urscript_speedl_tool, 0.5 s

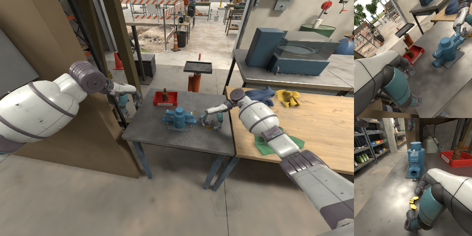R 202 617 524, -22 82 -53, -95 -5 32, 33, tips 24 21 138, 24 95 140, 9 54 92. L -229 429 496, 0 100 0, -42 0 -91, 61, tips 21 -17 153, 33 -99 155, 9 -99 155. Base. Head -12 45. Camera 623, 0 71 70, 100 0 0

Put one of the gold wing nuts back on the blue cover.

speedl(in_tool([0.002, 0.000, -0.002, 0.00, 0.00, 0.00]), a=5) # right
rq_move(204) # right
set_thumb([0.000, 0.013, -0.010]) # right
set_index([0.003, -0.013, -0.008]) # right
set_middle([0.000, 0.000, 0.000]) # right
speedl(in_tool([0.000, 0.000, 0.000, 0.00, 0.00, 0.00]), a=5) # left
rq_move(124) # left
set_thumb([0.000, 0.000, 0.000]) # left
set_index([0.000, 0.000, 0.000]) # left
set_middle([0.000, 0.000, 0.000]) # left
set_base([0.000, 0.000, 0.000])
set_head([0.00, 0.00])
